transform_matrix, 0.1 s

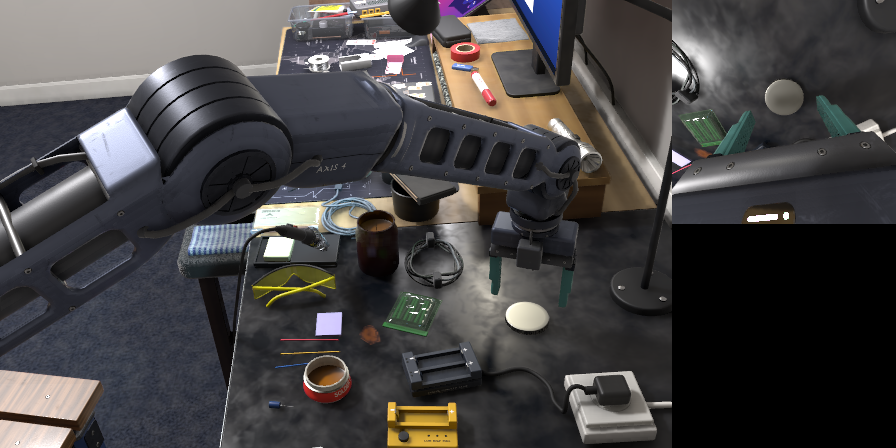R 849 574 55, 0 0 -100, 99 -17 0, 87. Camera 797 -270 800, -21 78 -59, 98 20 -9
matrix: 0.171 0.985 0.000 0.849 0.985 -0.171 -0.004 0.574 -0.004 0.001 -1.000 0.055; gripper: 0.087

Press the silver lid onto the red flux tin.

matrix: 0.171 0.985 0.004 0.848 0.985 -0.171 0.003 0.573 0.003 0.004 -1.000 0.023
